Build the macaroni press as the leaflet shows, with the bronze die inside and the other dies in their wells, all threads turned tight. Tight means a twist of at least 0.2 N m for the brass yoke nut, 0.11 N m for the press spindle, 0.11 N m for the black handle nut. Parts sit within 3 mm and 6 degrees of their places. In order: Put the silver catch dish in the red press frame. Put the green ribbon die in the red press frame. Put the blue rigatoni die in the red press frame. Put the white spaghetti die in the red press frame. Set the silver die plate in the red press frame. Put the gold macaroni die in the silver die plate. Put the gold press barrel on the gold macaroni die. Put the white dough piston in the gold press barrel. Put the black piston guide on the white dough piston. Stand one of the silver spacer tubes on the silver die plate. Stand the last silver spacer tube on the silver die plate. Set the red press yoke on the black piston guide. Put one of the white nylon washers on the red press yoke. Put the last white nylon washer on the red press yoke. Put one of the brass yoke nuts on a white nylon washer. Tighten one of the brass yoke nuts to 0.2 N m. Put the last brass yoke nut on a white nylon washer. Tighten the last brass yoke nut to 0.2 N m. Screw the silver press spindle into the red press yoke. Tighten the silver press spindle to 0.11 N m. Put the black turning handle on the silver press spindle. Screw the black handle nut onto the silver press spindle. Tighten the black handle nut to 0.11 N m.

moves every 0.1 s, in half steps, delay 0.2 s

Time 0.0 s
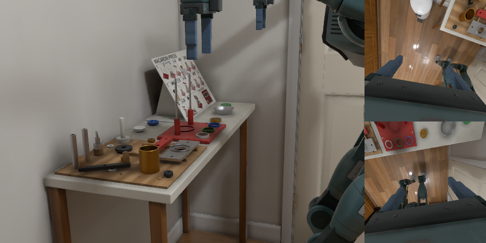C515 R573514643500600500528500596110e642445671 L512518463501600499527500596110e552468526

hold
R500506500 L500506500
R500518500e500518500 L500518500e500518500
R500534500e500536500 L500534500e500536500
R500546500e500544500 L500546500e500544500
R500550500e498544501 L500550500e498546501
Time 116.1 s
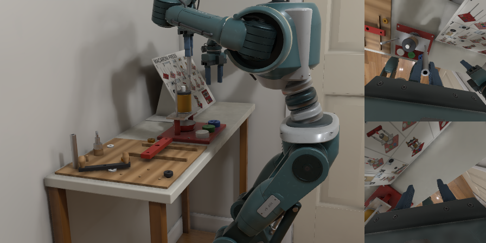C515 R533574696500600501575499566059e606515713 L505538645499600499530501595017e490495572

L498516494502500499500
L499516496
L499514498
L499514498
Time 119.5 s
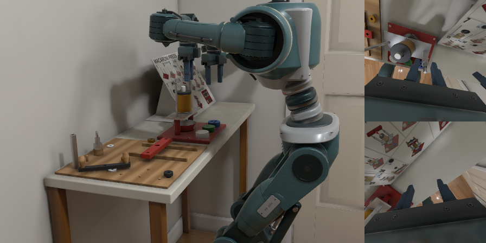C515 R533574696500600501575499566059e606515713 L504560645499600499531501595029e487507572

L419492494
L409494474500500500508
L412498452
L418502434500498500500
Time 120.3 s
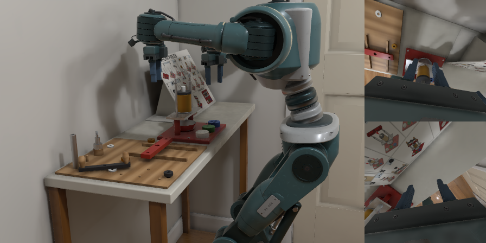C515 R533574696500600501575499566059e606515713 L471559627499600499529501596037e477507552

L450512410500498500500
L453512407
L455512408498498501500e496500420
L455512408498496501500
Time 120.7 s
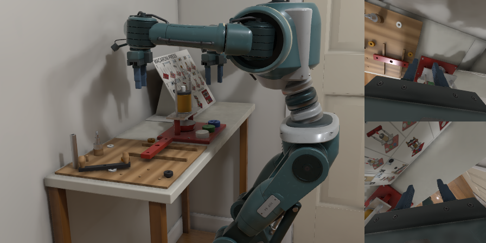C515 R533574696500600501575499566059e606515713 L460562607499600500528500596037e474509533

L456510410
L455514408500498500500
L455514408
L455514408500498500500
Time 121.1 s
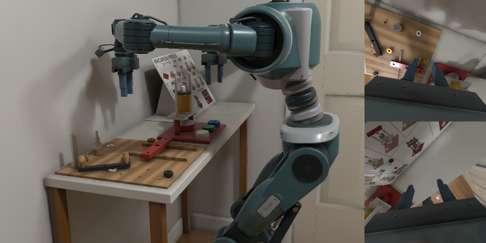C515 R533574696500600501575499566059e606515713 L450564586499600500526501597037e475511515

L453514409
L451516409498496501500
L450516412
L448516412
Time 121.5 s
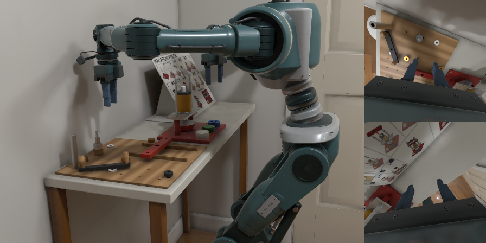C515 R533574696500600501575499566059e606515713 L439568565499600499524501597037e479513501

L447518413500498500500e514500469
L445520416
L444520425
L449522438
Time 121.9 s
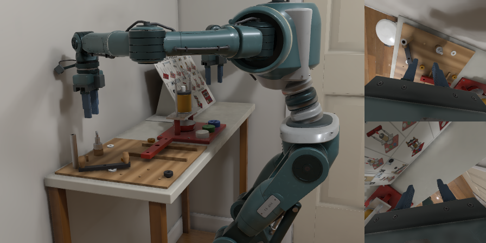C515 R533574696500600501575499566059e606515713 L428572546500600499523501597037e482514494

L463522458
L480518480
L491508493
hold
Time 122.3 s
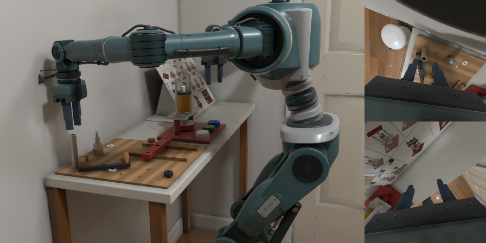C515 R533574696500600501575499566059e606515713 L420576536500600499523501597037e482516494

hold
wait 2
L500512500
L500526500
L501542502
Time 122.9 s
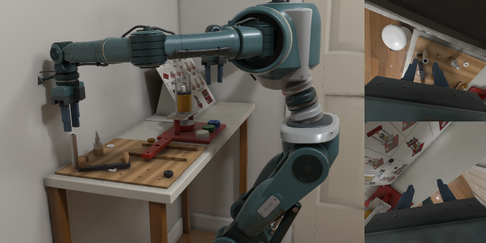C515 R533574696500600501575499566059e606515713 L419577536500600499523501597037e482517494

L501552502
L500548500
L499532498500500500463
L500516500
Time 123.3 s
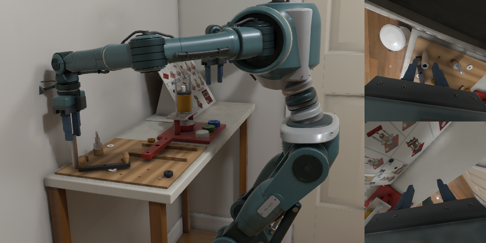C515 R533574696500600501575499566059e606515713 L419586536500600499523501597037e481521495

L500506500
hold
hold
hold
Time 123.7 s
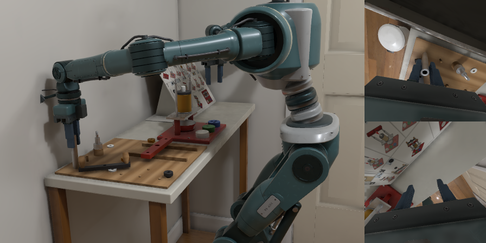C515 R533574696500600501575499566059e606515713 L419589536500600499523501597018e481522496

L500486500
L500472500
L501462502
L504458505
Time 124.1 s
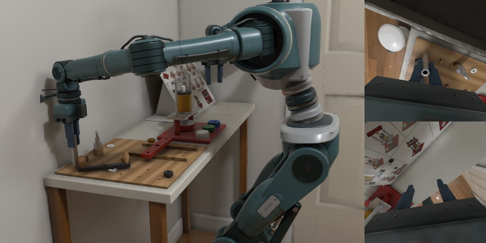C515 R533574696500600501575499566059e606515713 L419588536500600499523501597017e481521495

L517456517
L531452531
L547446547
L558438558
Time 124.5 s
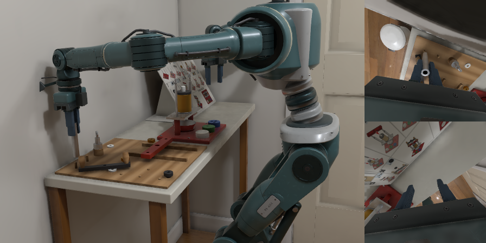C515 R533574696500600501575499566059e606515713 L422578538500600499523501597017e482517494

L564438564
L566440567e497468510
L566444567e495470515
L567446567
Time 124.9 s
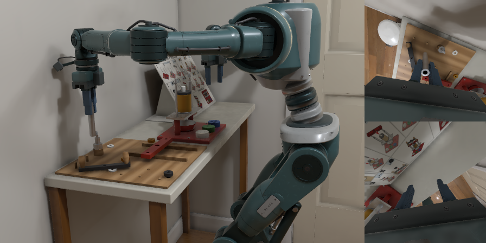C515 R533574696500600501575499566059e606515713 L435565552499600499522501597017e482511494

L568446569
L568448569
L569450571
L568454569
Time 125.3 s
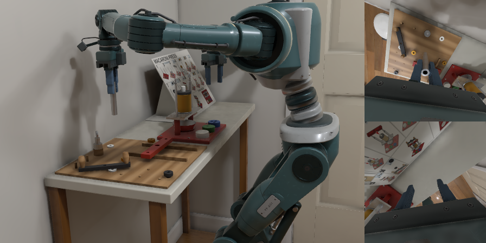C515 R533574696500600501575499566059e606515713 L450553567499600499522501597017e480506500

L571456570
L572456574e492464558
L572458574
L571462572
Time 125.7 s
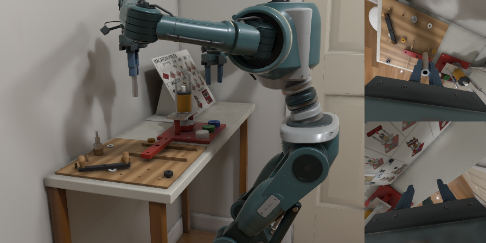C515 R533574696500600501575499566059e606515713 L465542583499600499522501597017e477499512

L574466573
L572472574
L569478571
L558490559
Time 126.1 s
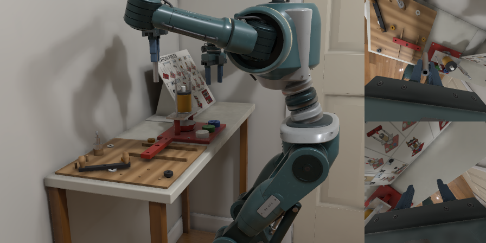C515 R533574696500600501575499566059e606515713 L481534599499600499522501597017e477493528

L541502540e507486542
L521510522
L507508508
hold
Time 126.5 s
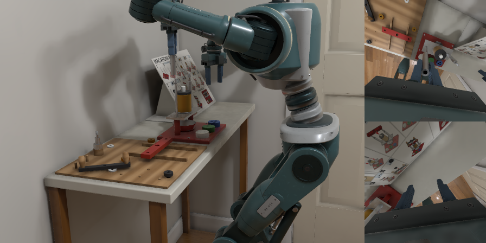C515 R533574696500600501575499566059e606515713 L492533610499600499522501597017e479490538

hold
hold
hold
L500508500
L500518500
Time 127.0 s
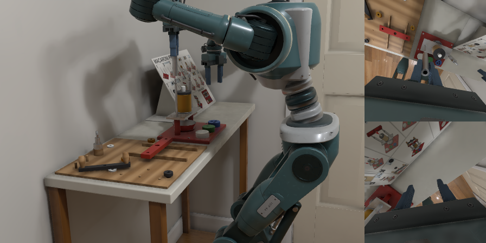C515 R533574696500600501575499566059e606515713 L493534611499600500522500597017e478490538

L500520500
L502516499
L502510499
hold
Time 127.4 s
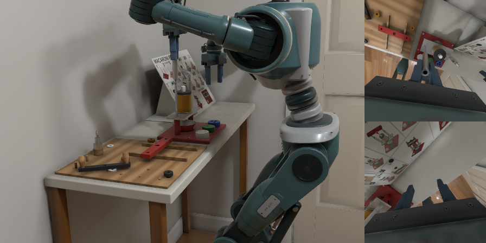C515 R533574696500600501575499566059e606515713 L493538611499600500522501597017e478492538

hold
hold
L499506496502500499500
L498512494
L498514494502500499500
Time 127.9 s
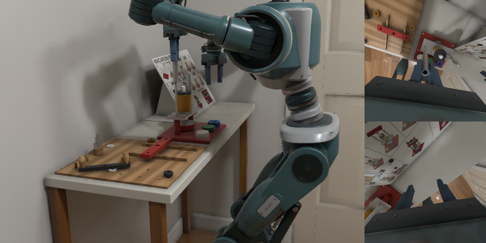C515 R533574696500600501575499566059e606515713 L493538611499600500522500597017e477493537

L500514496
L501516497
L499514498
L499508498
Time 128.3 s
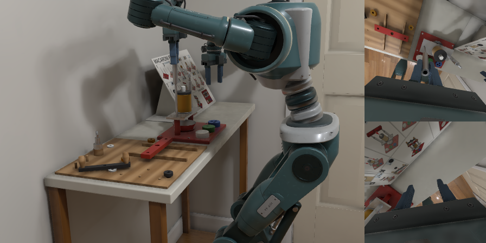C515 R533574696500600501575499566059e606515713 L493541610499600502522498597017e477494536

hold
hold
L500514500
L501528502496500500500
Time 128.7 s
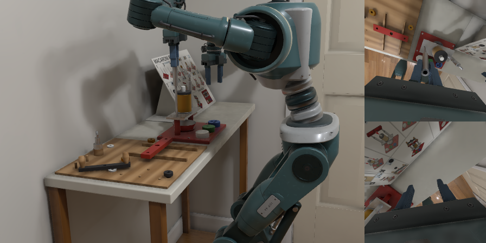C515 R533574696500600501575499566059e606515713 L493543610499600502522498597017e477495536

L501544502
L501556502496500501500
L501564502
L501564502
